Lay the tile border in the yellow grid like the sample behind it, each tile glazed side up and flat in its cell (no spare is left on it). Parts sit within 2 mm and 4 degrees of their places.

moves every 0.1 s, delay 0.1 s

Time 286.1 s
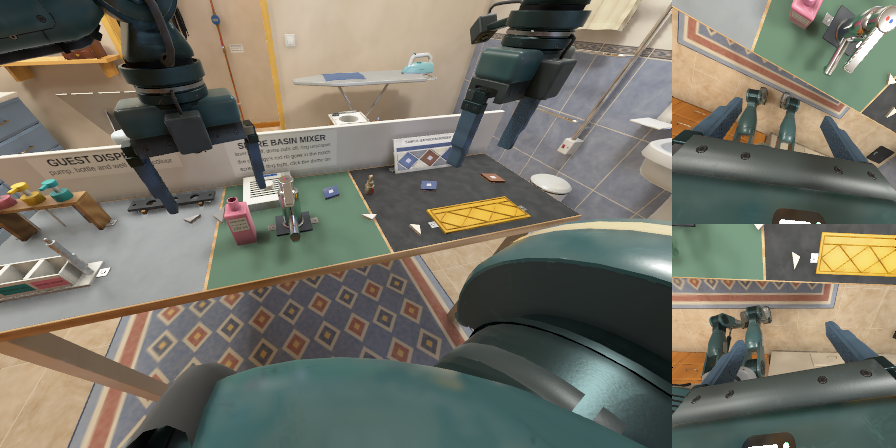C544 R554543335500600500587500549110e610502286 L456552321500600501587500549110e405511268

hold
R500498500 L500498500
R500492500e500492500 L500492500e500492500
R500485500e500484500 L500485500e500484500
R500479500e500479500 L500479500e500479500
R500475500e499477500 L500475500e501478500
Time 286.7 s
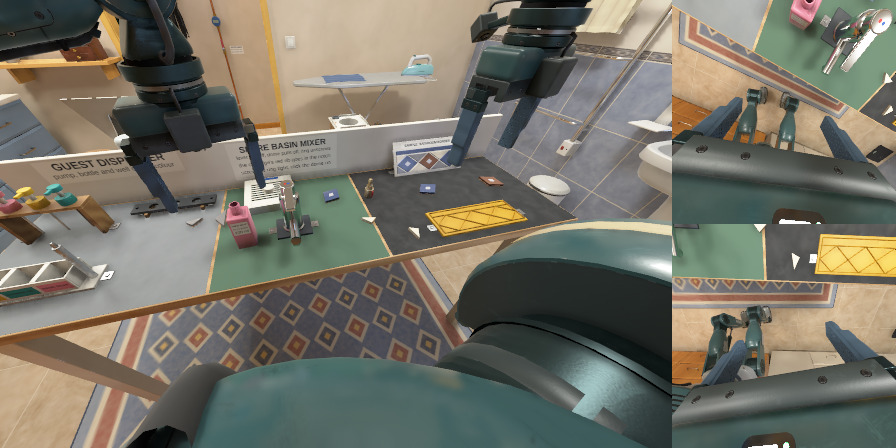C544 R554542335500600500587500549110e610503286 L456552321500600501587500549110e405512268

R500475500e499478500 L500475500e501478500
R500479500e500480500 L500479500e500479500
R500480500e500480500 L500480500e500479500
R500480500e500480500 L500480500e500480500
R500480500e500480500 L500480500e500481500
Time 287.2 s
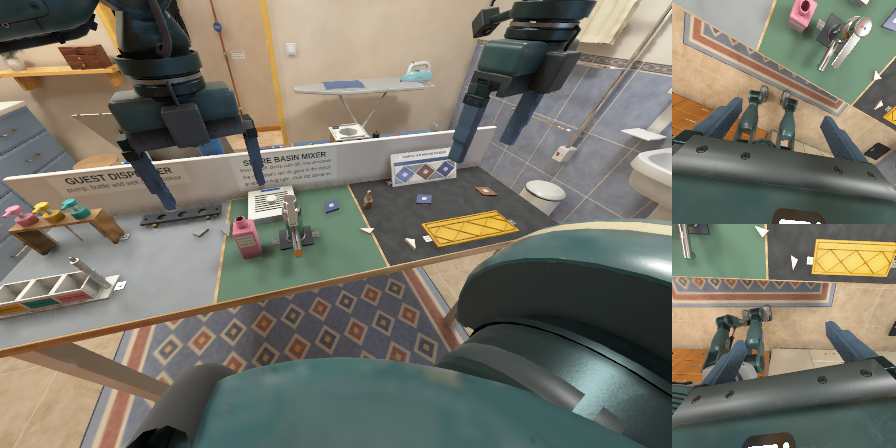C544 R554541335499600500587500549110e610502286 L456551320500600501587500549110e405512267

R500481500e500480500 L500481500e500481500
R500481500e500480500 L500481500e500480500
R500482500e501481500 L500482500e499481500
R500486500e502483501 L500487500e498483500
R500494500e501490500 L500494500
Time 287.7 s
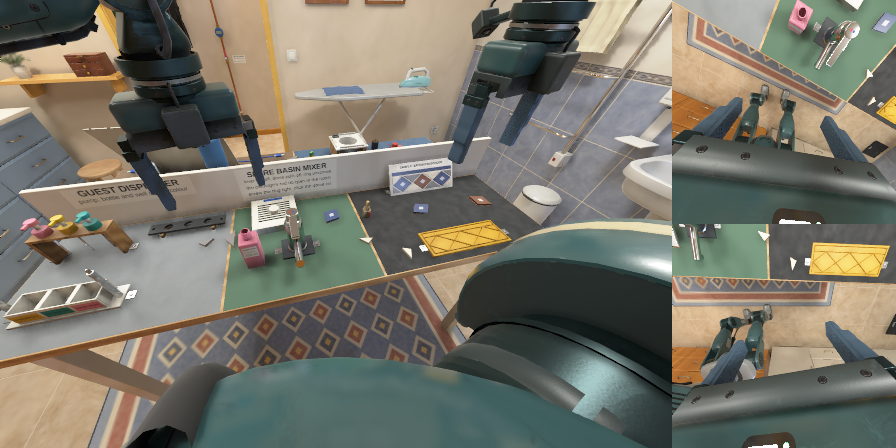C544 R554542335500600500587500549110e610502286 L456551321500600501587500549110e405512268

Re500498500
hold
hold
L500499500
hold
hold
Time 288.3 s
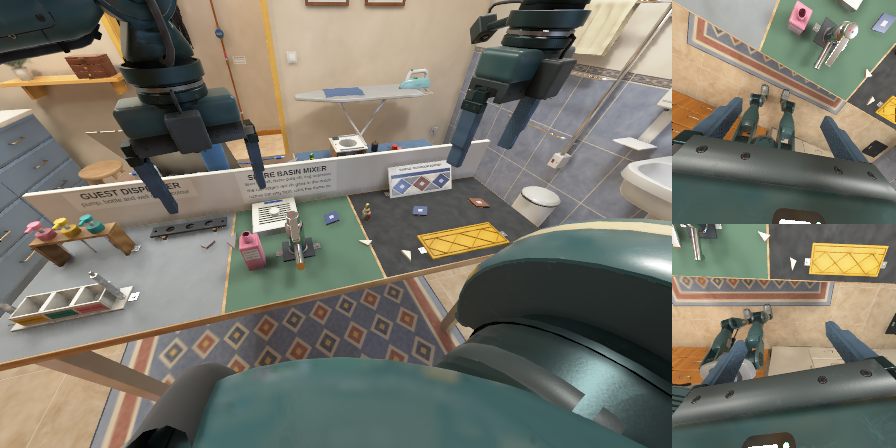C544 R554543335500600500587500549110e610502286 L456552321500600501587500549110e405511268

R502503502500501501500
R503508503499503503500
R504513505499505504500e508516505
R505518507498506504500e510522508
R504523508497507505500e510526510
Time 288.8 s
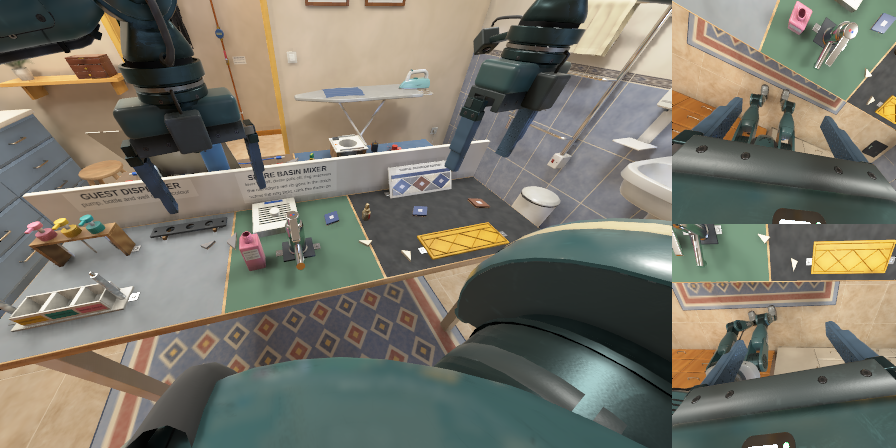C544 R556547337495600499590505544110e612506287 L456552321500600501587500549110e405511268

R501528509496508506500e510531511
R496532510496508507500e508535514
R491536510495507506500e505539519
R484539509495505505500e501541523
R476540508495504504500e496539526
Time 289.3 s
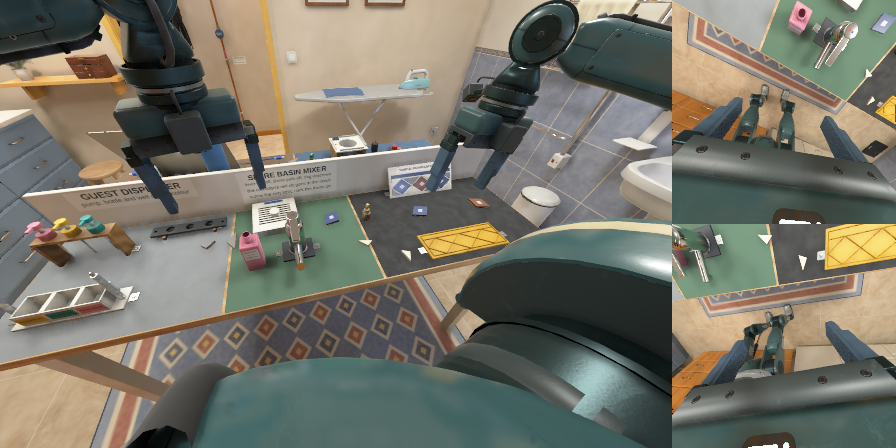C544 R554565342483598492593519530110e616524295 L456552321500600501587500549110e404511268

R469540506495502503500e490537530
R463539504495500502500e484537532
R458536502497498501500e479534535
R454532499498497499500e474525535
R452527496500495497500e469519535
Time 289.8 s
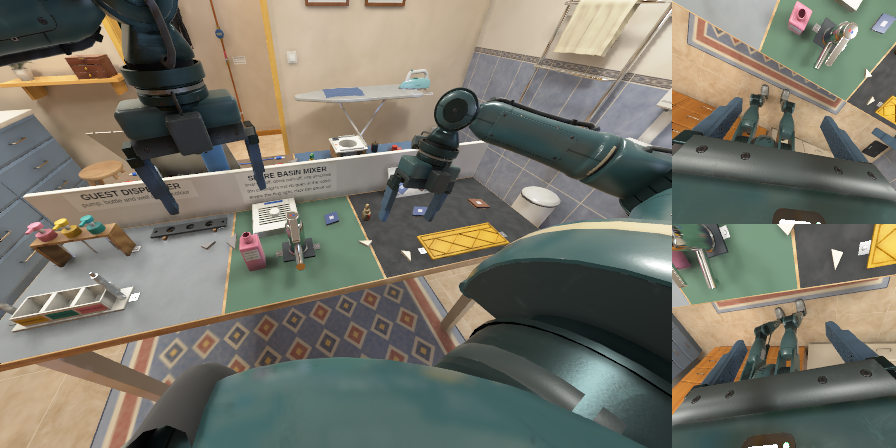C544 R534587344479596483593525527110e609545311 L456553321500600501587500549110e404511268

R454524494502494496500e466514533
R457521493503494495500e466507530
R461516493505494495500e465502527
R465513493506494495500e467499523
R471511494507494495500e467494520
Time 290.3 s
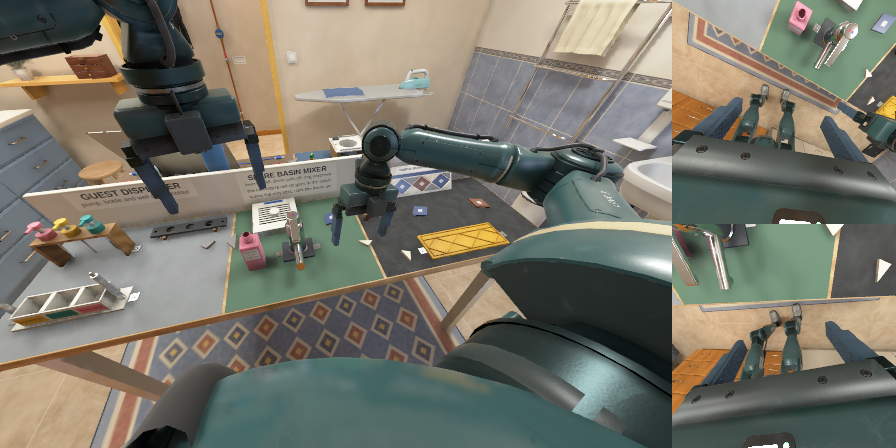C544 R510598341490599487591515539110e590551329 L456552321500600501587500549110e405511268

R476509495507494495500e473493516
R481507496506495496500e476494512
R485505497506496497500e481494509
R490503499505498498500e487494506
R494502499502499498500e491496504
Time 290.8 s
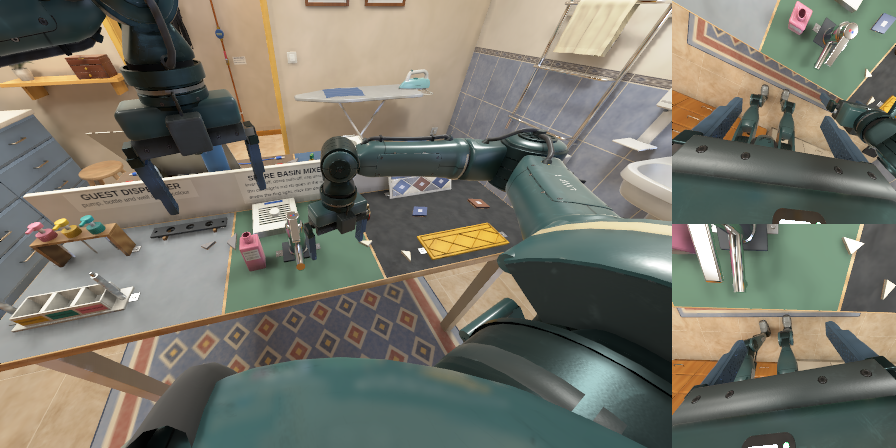C544 R499602339499600499588502548110e575548338 L456553321500600501587500549110e404511268

R498501499501499499500
R500500500
hold
hold
R499498500500500500486 L498500499500498500494
R497490499 L488500494500491500500
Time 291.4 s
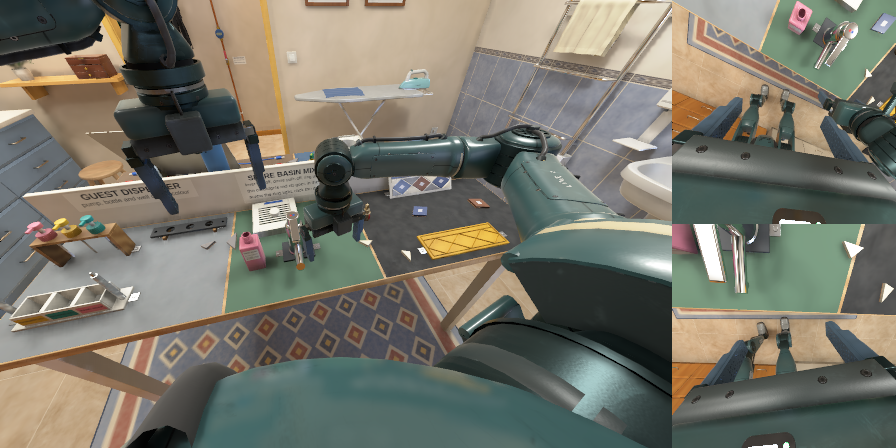C544 R498603339500600500587500549110e573547339 L456553321500600501587500549110e404511268

R494483497500500500471 L476500488500482500486
R486485491 L465500483500474500500
R478492487500500500474 L459500481500469500490
R475497486 L456500479500467500500
R475499487500500500478 L456500479499466500490
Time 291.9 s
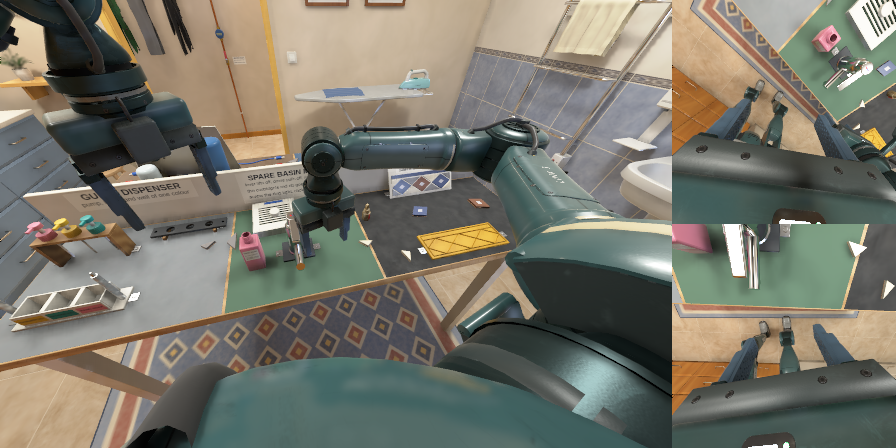C544 R492597335500600500587500549074e567545341 L441553314499600501562500578086e393511258

R476500487 L457503479499466500500e477500465
R478500488 L458509479500466500490
R487500492 L461518481500466500500
L465527483500466500490
R500500500 L473535487499466500500
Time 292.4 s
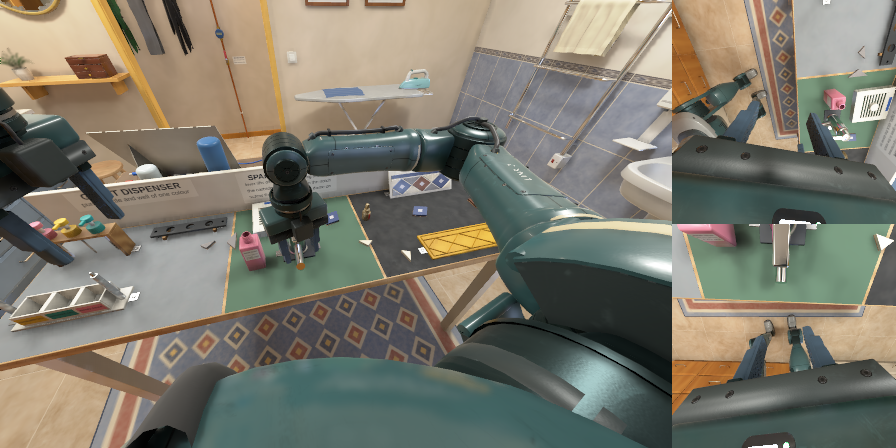C544 R481596329500600500587499549052e554546343 L418557302500600501501499600067e380514238

L480541490499466500491
L486543493500467500500e493512489
L491542496500470501494
L496537498500474501500
L499530499500479500500
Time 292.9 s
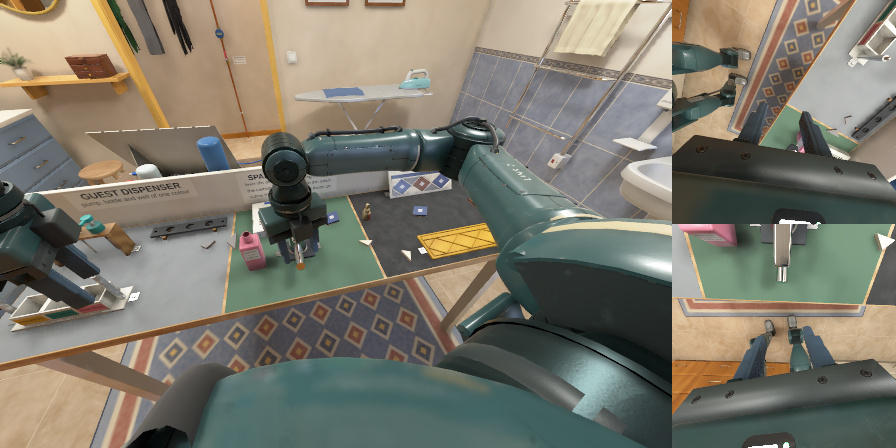C544 R480596329500600500587500549052e554546343 L407579297500600500442500582044e374522230

L499516500500488500500
hold
hold
hold
hold
B503501498
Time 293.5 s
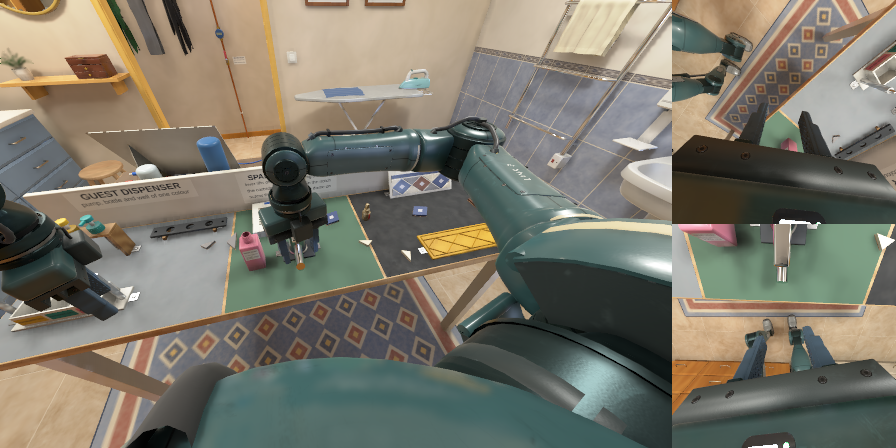C544 R480596329500600500587500549052e554546343 L407587296500600500427500568044e374525230

B511504494
B522507488
B534511481
B543514475
B551516471
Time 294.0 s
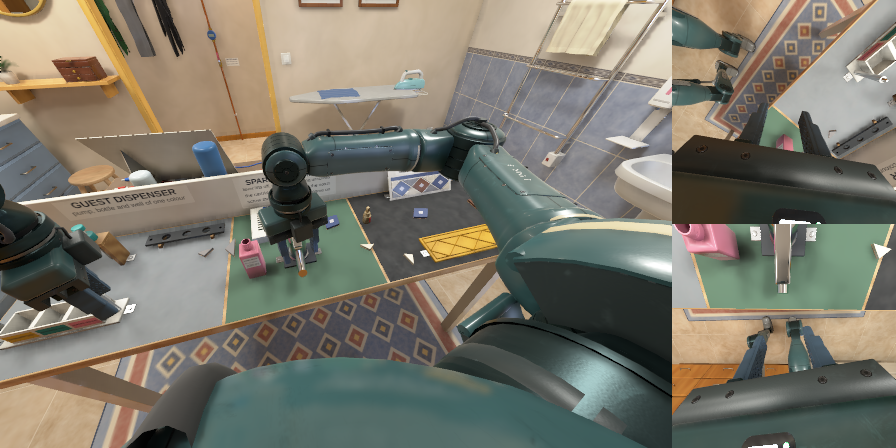C544 R480596329500600501587500549052e553546343 L407587296499600500427500569044e373525230

B556517469
L500501501 B559518467
B560518466
B558518467
B553517469
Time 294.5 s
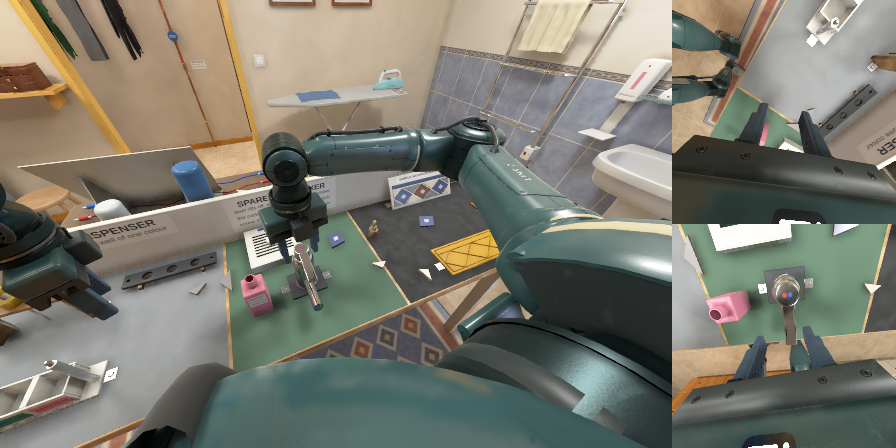C544 R480596329500600500587500549052e554546343 L407587296500600500427500569044e374525230

B547514473
B539512478
B528509484
B517506490
hold
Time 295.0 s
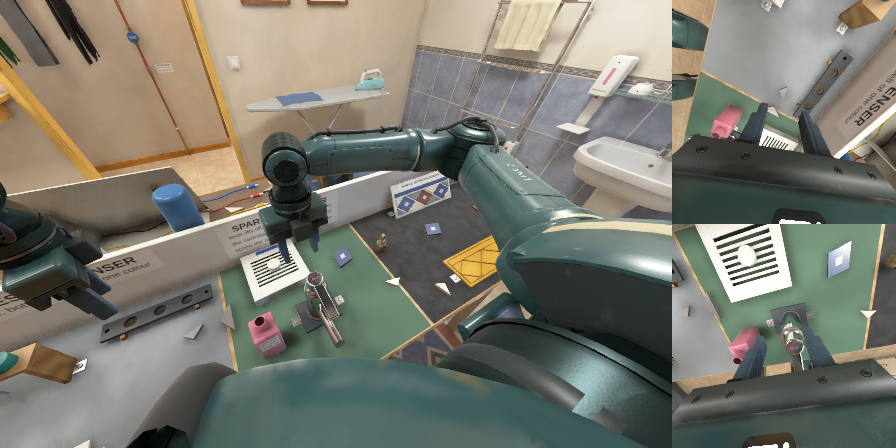C544 R481596329500600500587500549052e554546342 L407587296500600499427500569044e374525230

hold
hold
hold
hold
hold
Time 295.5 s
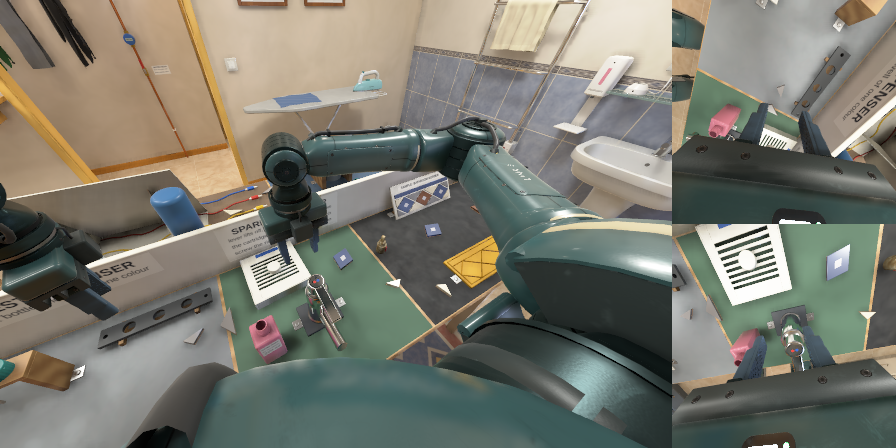C544 R480596329500600500587500549052e554546343 L407587296500600500427500569044e374525230

hold
R486500495 L489500494
R471500490 L477501488
R459500485 L467505483
R453500483 L465511481
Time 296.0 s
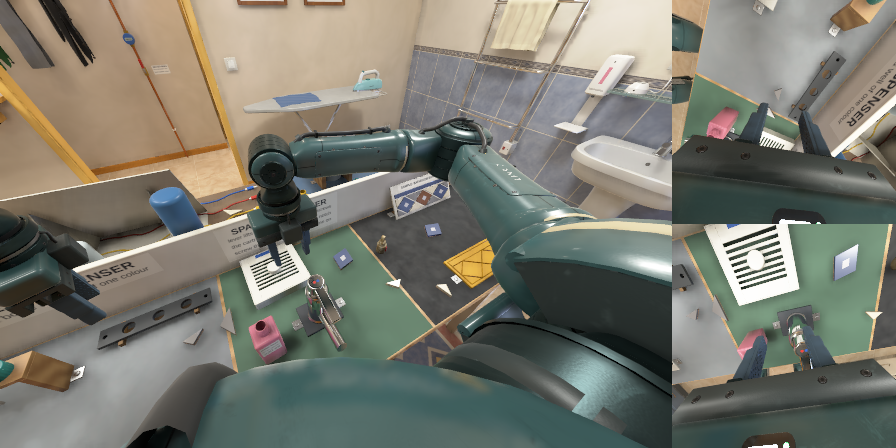C544 R474596327500600500587500549052e547546343 L402587294500600500427500568044e372526226

R451501483 L473523485
R451503483e450497489 L483533490
R453509483 L491534495
R455516484 L496528498
R461528487500499501500 L499516500
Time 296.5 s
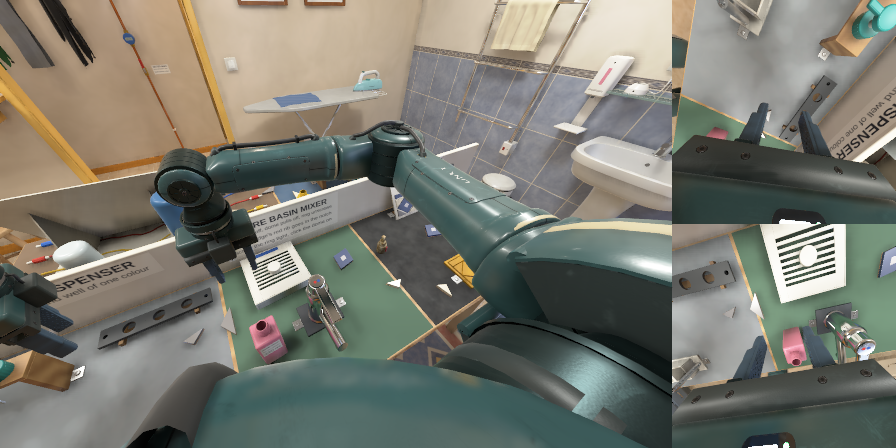C544 R448598317501600500587499549052e519546338 L390600287500600500427500569044e370533216

R468538489
R478544492
R485546495
R491544498
R496537499e494516492
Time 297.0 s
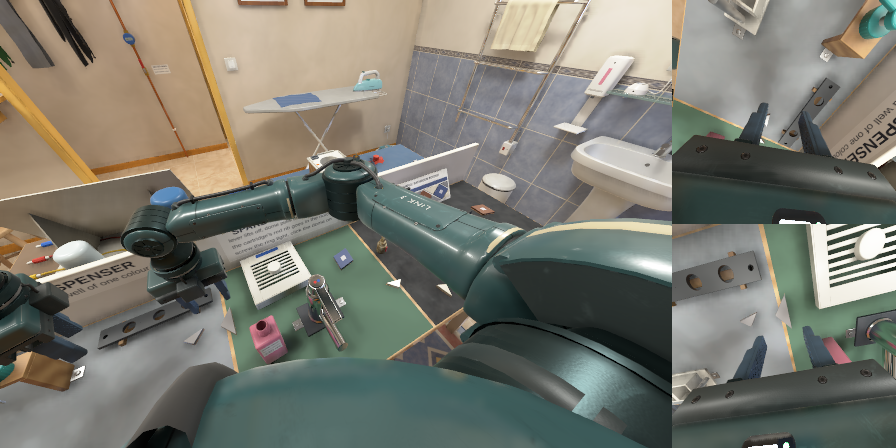C544 R432618312501600500587500549052e504557329 L389604287500600499427500569044e370534217

R499528499501499501500
R500520500
R500511500500500500500
hold
hold
